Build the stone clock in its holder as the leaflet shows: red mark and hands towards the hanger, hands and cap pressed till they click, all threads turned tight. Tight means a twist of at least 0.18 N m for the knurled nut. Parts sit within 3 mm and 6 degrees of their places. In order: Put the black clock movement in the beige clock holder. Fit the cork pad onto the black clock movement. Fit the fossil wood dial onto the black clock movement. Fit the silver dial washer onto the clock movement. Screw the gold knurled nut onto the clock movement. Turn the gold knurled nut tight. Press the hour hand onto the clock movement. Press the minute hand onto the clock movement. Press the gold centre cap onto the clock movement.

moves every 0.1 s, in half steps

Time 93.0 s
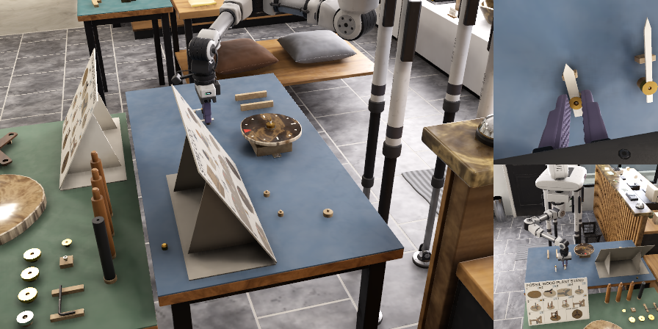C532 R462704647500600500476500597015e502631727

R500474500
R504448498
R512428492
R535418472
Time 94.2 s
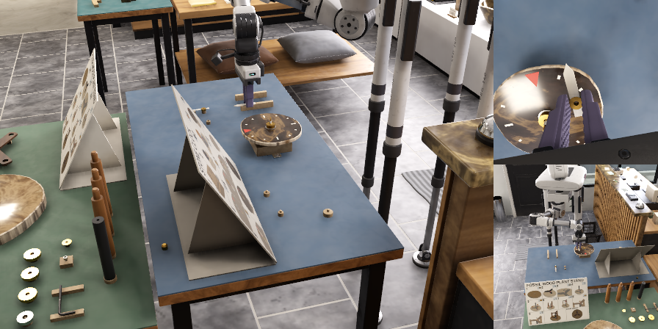C532 R498679619500600500475500597015e496614709

R587496436
R564500451
R543502468
R524504483
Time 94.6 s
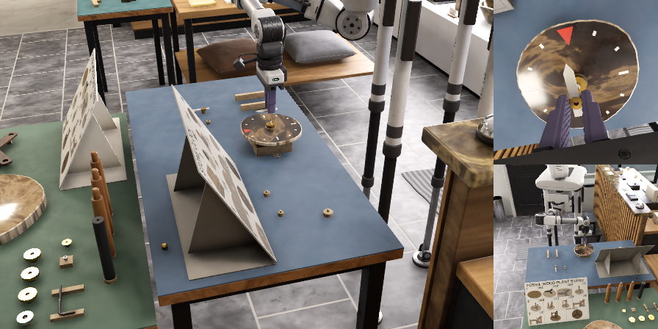C532 R512678609500600500475500597015e494612697

R513502490
hold
hold
hold
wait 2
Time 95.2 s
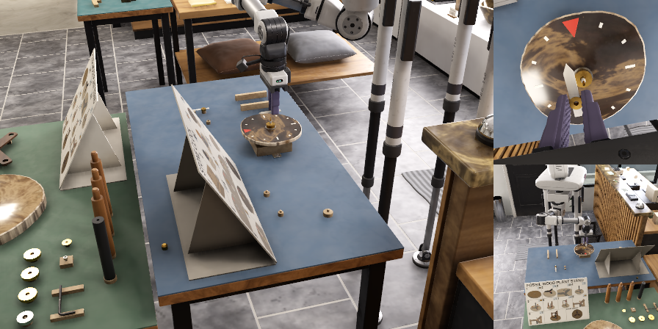C532 R513679607500600500475500597015e493612695

R493504505
R488510511500498500500
R486510514
R488510511
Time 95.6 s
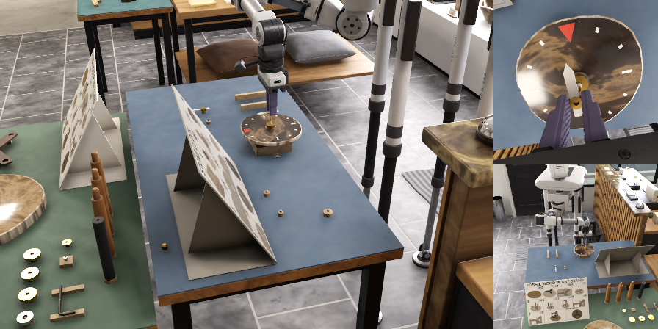C532 R511680609500600500474500597015e493613697

R493514505
R499520502
R500522500
R500522500
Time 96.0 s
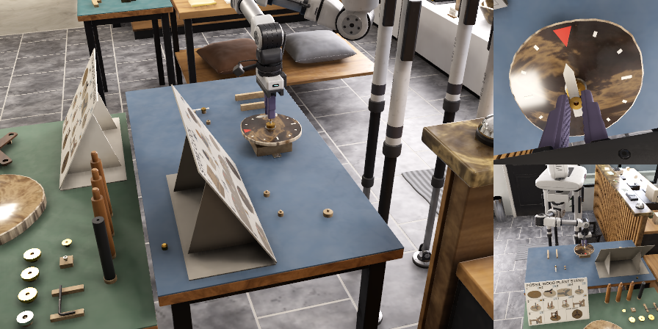C532 R511683610500600500474500597015e493614698

R500518500
R500514500
R500510500
R500508500
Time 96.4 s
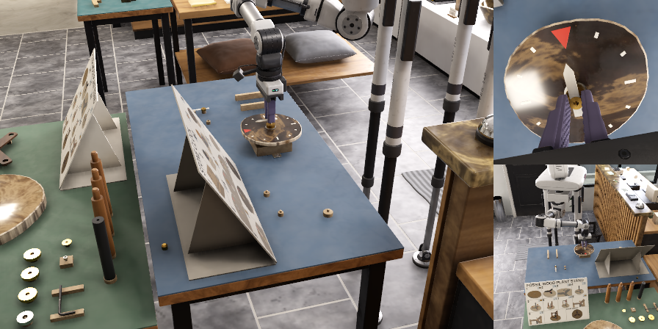C532 R511686610500600500474500597015e493615698

R500506500
hold
hold
hold
R500504500
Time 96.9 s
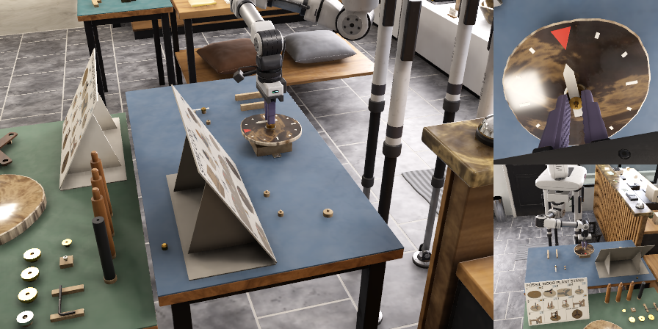C532 R510687610500600500474500597015e493616698

R500510500
R500514500
R500516500
hold
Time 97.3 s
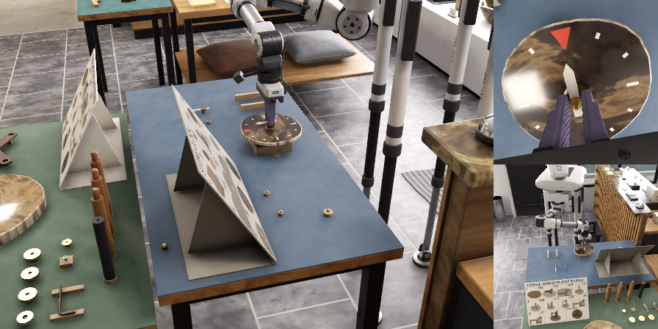C532 R510688610500600500474500597015e492616697

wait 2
R503508500500500500522
R503502500e500506497
R503500500
hold
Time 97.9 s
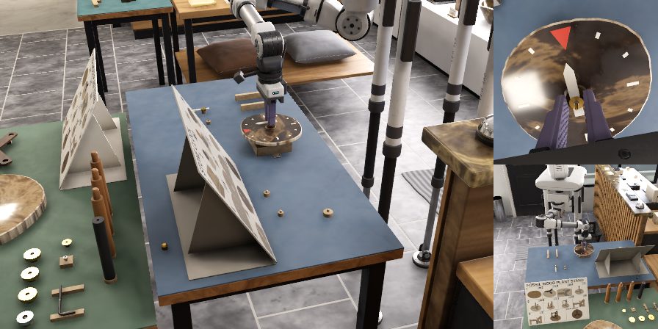C532 R511688610500600500474500597026e492617697

hold
hold
hold
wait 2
R499490502
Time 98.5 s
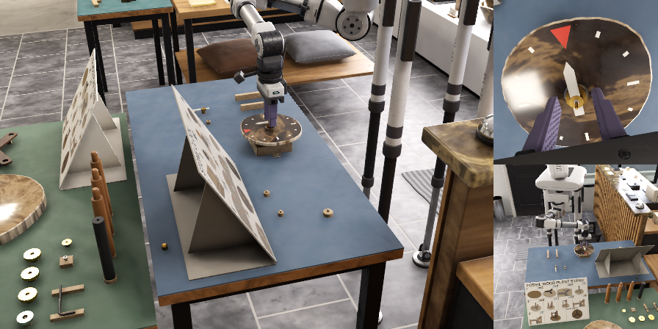C532 R511688610500600500474500597037e492617697

R496476502
R488458511
R476452524
R452468551
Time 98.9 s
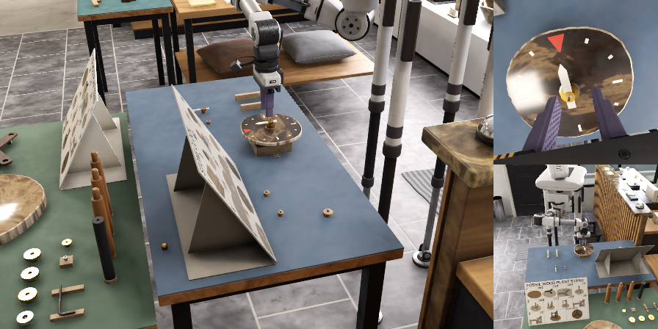C532 R507680613500600500474500597037e494614701

R429494574
R416512587501502498500
R415518588
R418518588500502500500
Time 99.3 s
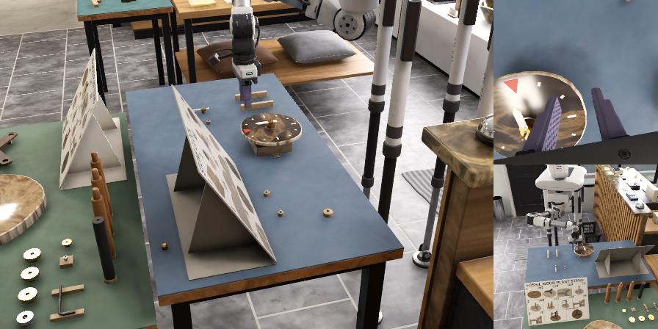C532 R493682628501600500475500597037e500616718

R416518589
R415516588
R415518588e531524555
R416516587502502501500
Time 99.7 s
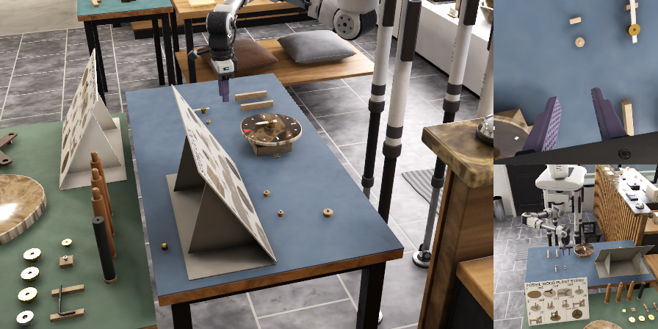C532 R474686648500600500475500597037e506620731

R417516585
R424514577
R437514567
R454510548
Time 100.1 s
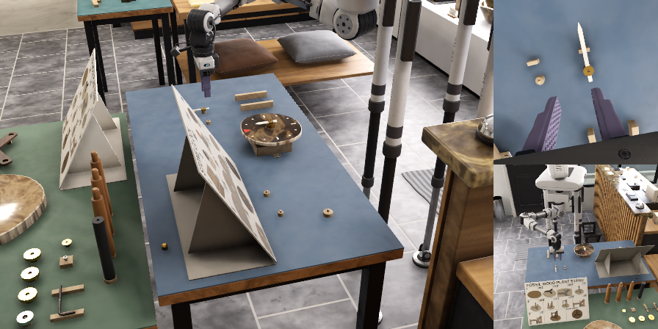C532 R460688663500600500476500597037e510623737

R470506532
R485502516
R492502507
hold
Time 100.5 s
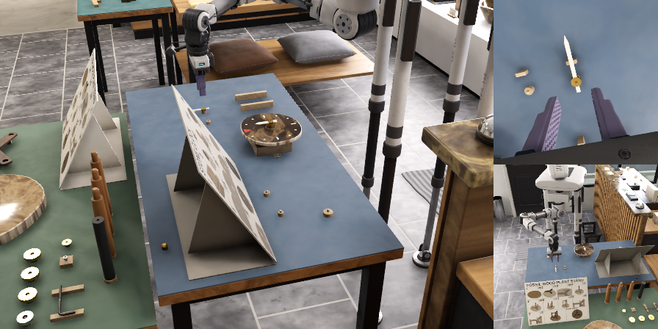C532 R457689666500600500476500597037e511624738

hold
R500500500
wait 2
R500510500
R500522500
R500542500
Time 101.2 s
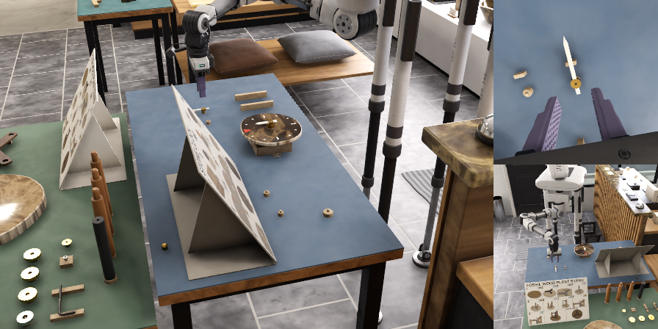C532 R457691666500600501476499597037e511625738

R501554498498498499500
R502556501
R500548500
R500534500
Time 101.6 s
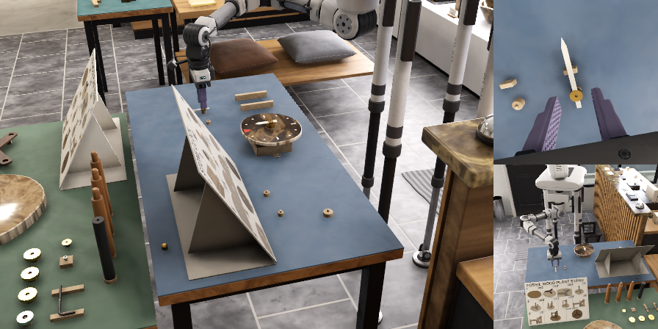C532 R457701666501600500475500597037e510630738

R500524500
R500512500
hold
R500500500
R500500500500500500463
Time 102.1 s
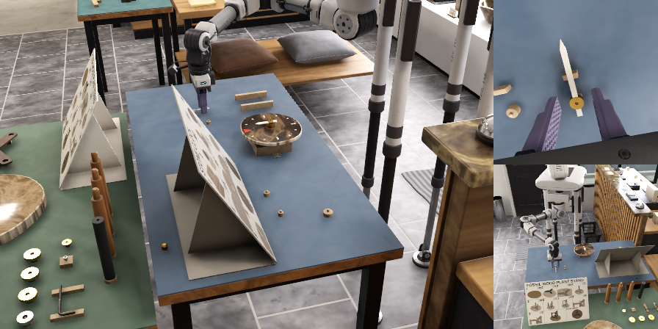C532 R457705666500600500475500597037e510632738

hold
hold
hold
hold
hold
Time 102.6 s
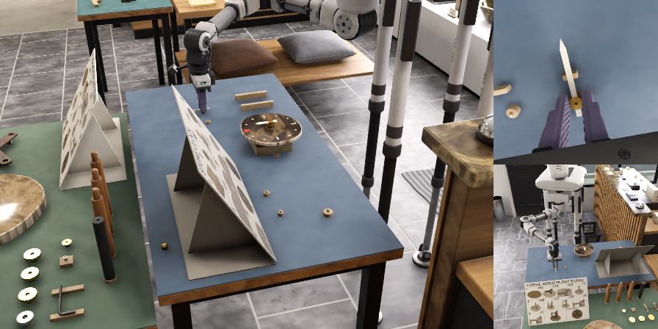C532 R457705666501600500475500597015e510632738

hold
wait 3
R500488500
R500472500
R505444497
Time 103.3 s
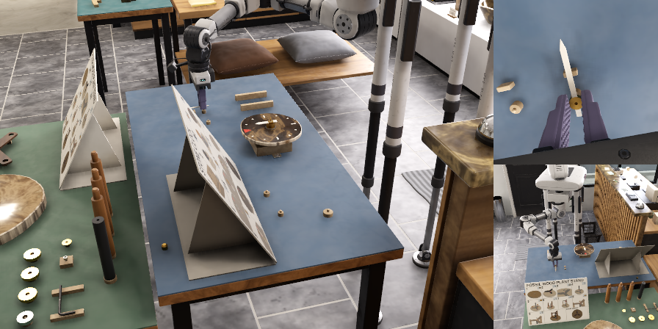C532 R457701666500600500475500597015e510630738

R513426487
R534420463
R558428439
R579450420e486472476
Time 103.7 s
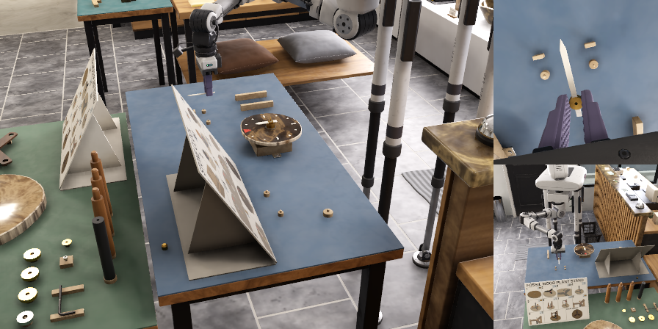C532 R463687660500600500475500597015e510622737

R586468410500500500500e476482463
R589480407
R589480407
R592480407
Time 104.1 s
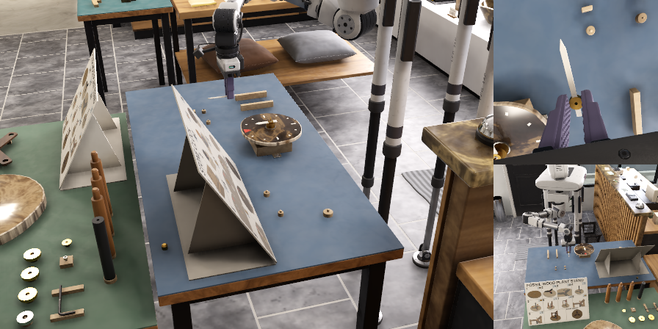C532 R483681639500600500475500597015e505618728

R592482407
R592484407
R589488407
R585492412
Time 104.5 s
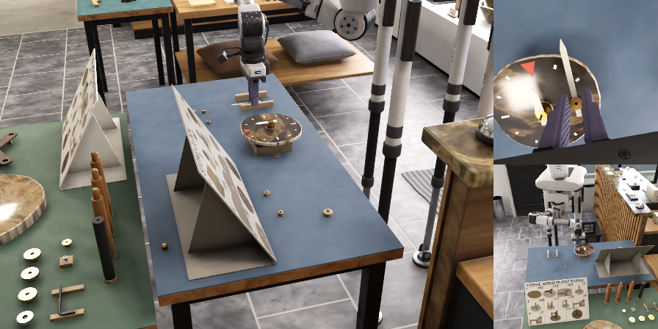C532 R501678620500600500475500597015e498613713

R579498420500498500500
R560502438
R541502458500500500500
R521502476
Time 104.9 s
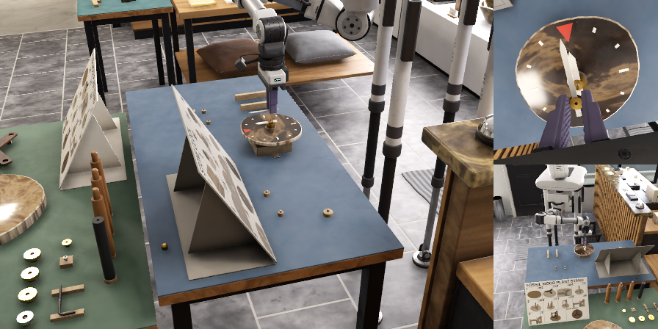C532 R512678609500600500475500597015e494611697

R512502489
R504502495
hold
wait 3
R493504505500498500500
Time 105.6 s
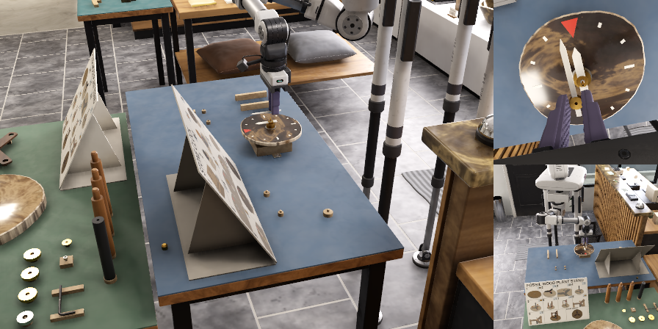C532 R513679608500600500475500597015e494611695

R487508510
R486510512500498500500
R488508508
R493510505
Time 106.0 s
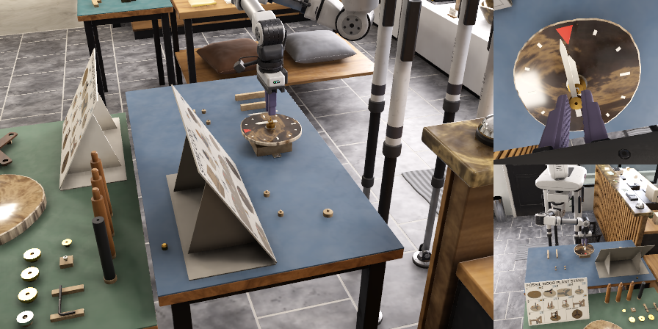C532 R511680609500600500474500597015e494612698

R497512500e496514502
R500512500
R500512500
R500512500
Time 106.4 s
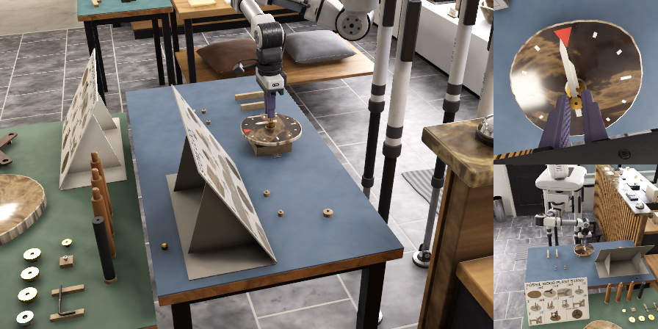C532 R510683610500600500474500596015e493614698

R500512500
hold
hold
hold
R500504500
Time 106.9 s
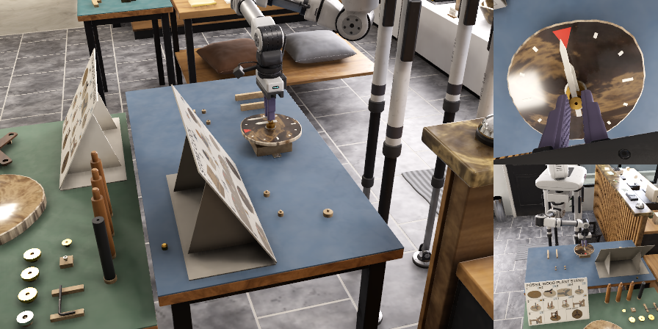C532 R510684610500600500474500596015e493615698

R500508500
R500514500
R501516498
R501516498
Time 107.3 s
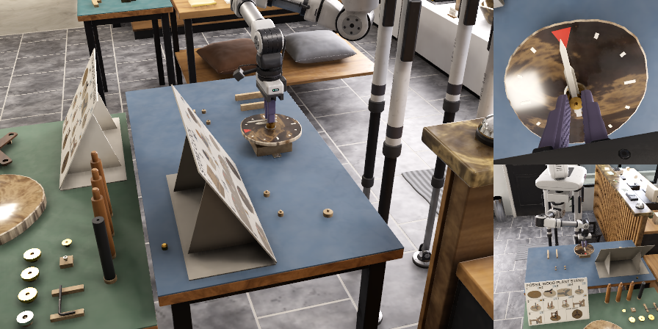C532 R510686610500600500474500597015e493615698

R502516501
hold
hold
R500508500501500498522
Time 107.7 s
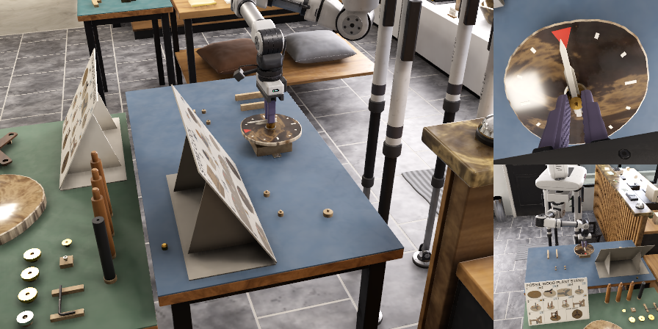C532 R510687610499600500474500597015e493616698

R500502500
R500500500
hold
hold
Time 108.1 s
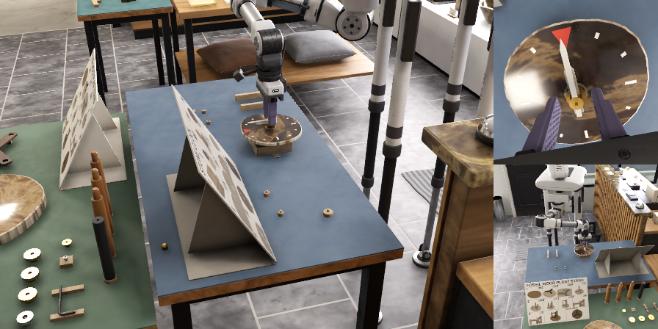C532 R510687610500600500474500596037e493616697

hold
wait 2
R500488500
R500474500500498500500
R497450500500494500500
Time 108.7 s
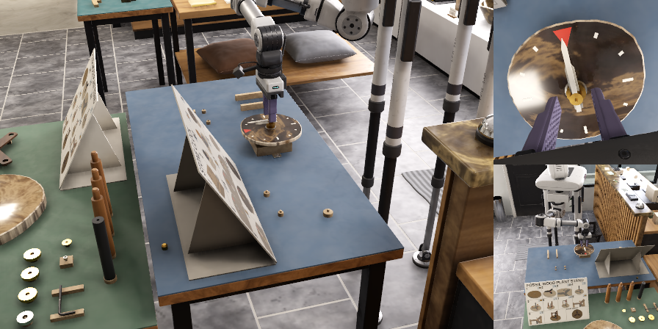C532 R510683610500600500473500596037e493614698

R492430504500484500500
R476420511500458500500
R460426522500428500500
R449440526500408500500
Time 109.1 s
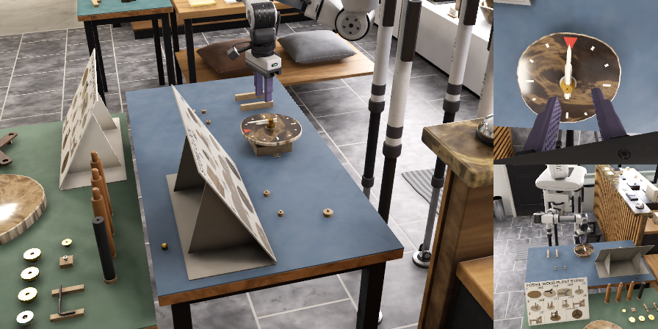C532 R505668613500600500442500581037e495611702

R446452526500402500500
R445458525501400498500e497530523
R443460527500400500500
R443460527500400500500e507502521
